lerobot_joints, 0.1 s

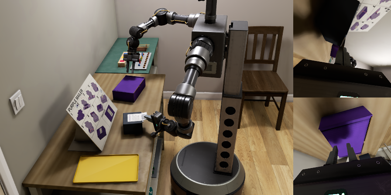R joints 93 24 -111 81 -46 19 65, 606 -101 134, 1 47 -88, -100 4 0, 28. L joints 25 75 -116 113 68 15 -32, 347 374 83, 85 -52 -13, 19 7 98, 0. Torso joints 749. Base. Camera -65 1679 1015, 26 -82 -50, -96 -27 -5
{"right_j1.pos": 92.7, "right_j2.pos": 23.8, "right_j3.pos": -110.7, "right_j4.pos": 80.6, "right_j5.pos": -45.8, "right_j6.pos": 19.0, "right_j7.pos": 65.1, "right_grip.pos": 26, "left_j1.pos": 25.4, "left_j2.pos": 75.3, "left_j3.pos": -115.5, "left_j4.pos": 113.3, "left_j5.pos": 68.1, "left_j6.pos": 14.8, "left_j7.pos": -32.0, "left_grip.pos": 0, "t1.pos": 748.6, "forward.pos": 0.0, "left.pos": 0.0, "turn_left.pos": 0.0}

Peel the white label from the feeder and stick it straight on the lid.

{"right_j1.pos": 92.7, "right_j2.pos": 23.8, "right_j3.pos": -110.7, "right_j4.pos": 80.5, "right_j5.pos": -45.8, "right_j6.pos": 19.1, "right_j7.pos": 65.1, "right_grip.pos": 26, "left_j1.pos": 26.2, "left_j2.pos": 76.5, "left_j3.pos": -115.5, "left_j4.pos": 114.7, "left_j5.pos": 66.1, "left_j6.pos": 14.0, "left_j7.pos": -31.2, "left_grip.pos": 4, "t1.pos": 748.6, "forward.pos": -0.1, "left.pos": 0.0, "turn_left.pos": 0.0}
